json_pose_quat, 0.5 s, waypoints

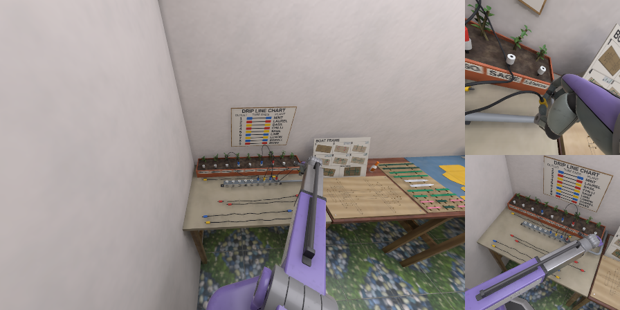R 666 -484 85, 1 9 -100, 82 -57 -4, 0, tips 18 39 102, 19 62 104, 7 32 69, -8 29 64, -17 31 56. Base. Camera 39 150 893, 74 -17 -65, -23 -97 0
{"arm": {"position": [0.666, -0.484, 0.085], "rotation": [0.039, -0.887, -0.460, -0.027], "gripper": 0.000, "thumb": [0.018, 0.039, 0.102], "index": [0.019, 0.062, 0.104], "middle": [0.007, 0.032, 0.069], "ring": [-0.008, 0.029, 0.064], "little": [-0.017, 0.031, 0.056]}, "base": [0.000, 0.000, 0.000]}

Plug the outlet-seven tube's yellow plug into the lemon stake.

{"arm": {"position": [0.708, -0.483, 0.105], "rotation": [0.147, -0.880, -0.413, -0.185], "thumb": [0.021, 0.055, 0.092], "index": [0.021, 0.048, 0.096], "middle": [0.007, 0.033, 0.069], "ring": [-0.008, 0.028, 0.062], "little": [-0.016, 0.031, 0.056]}}
